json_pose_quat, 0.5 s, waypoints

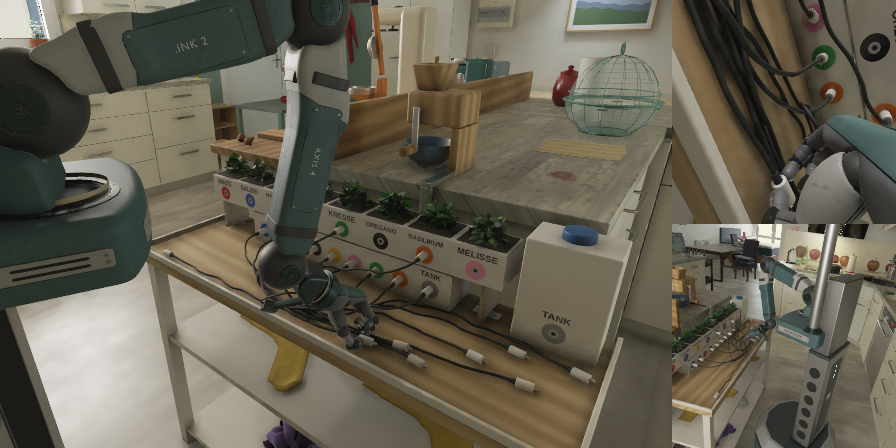R 471 -20 2, 25 -41 -88, 85 52 0, 2, tips 18 35 107, 18 60 107, 6 43 71. Base. Camera 143 -571 504, 40 83 -39, 90 -44 -1
{"arm": {"position": [0.471, -0.020, 0.002], "rotation": [0.218, 0.473, 0.845, -0.121], "gripper": 0.002, "thumb": [0.018, 0.035, 0.107], "index": [0.018, 0.060, 0.107], "middle": [0.006, 0.043, 0.071]}, "base": [0.000, 0.000, 0.000]}

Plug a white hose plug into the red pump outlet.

{"arm": {"position": [0.468, -0.019, 0.036], "rotation": [0.215, 0.468, 0.848, -0.123], "gripper": 0.000, "thumb": [0.022, 0.064, 0.084], "index": [0.024, 0.033, 0.088], "middle": [0.006, 0.043, 0.066]}}
